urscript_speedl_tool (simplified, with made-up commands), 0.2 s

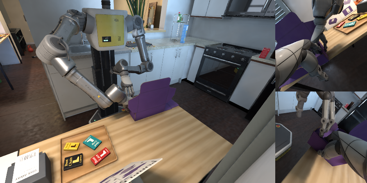R -33 571 651, 0 100 2, 76 -1 65, 3, tips 19 52 132, 25 74 134, 7 71 135, -11 67 129. L -62 520 757, 1 98 -19, -45 17 87, 97, tips 10 3 134, 26 -113 134, 6 -108 135, -12 -108 131. Base. Camera 1397, 3 53 85, 100 -5 0

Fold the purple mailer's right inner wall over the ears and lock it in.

right: speedl(in_tool([-0.001, -0.001, 0.001, 0.00, 0.00, 0.00]), a=5)
right: rq_move(255)
right: set_thumb([0.025, 0.015, -0.010])
right: set_index([0.000, 0.000, 0.000])
right: set_middle([-0.002, -0.005, -0.005])
right: set_ring([-0.003, 0.012, 0.006])
left: speedl(in_tool([-0.023, -0.019, -0.117, -0.04, -0.01, -0.02]), a=5)
left: rq_move(68)
left: set_thumb([0.007, -0.033, 0.000])
left: set_index([0.001, 0.031, -0.002])
left: set_middle([0.000, 0.036, 0.000])
left: set_ring([0.000, 0.033, 0.000])
set_base([0.000, 0.000, 0.00])
